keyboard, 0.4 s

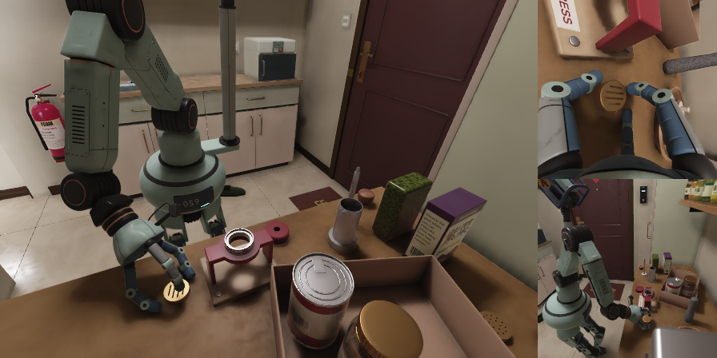R -167 439 292, 69 58 -43, -21 -41 -89, 52, tips 0 -47 147, 7 4 146, -41 24 147. Camera 474, 1 55 84, 100 -3 0

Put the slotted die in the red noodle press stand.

> f3
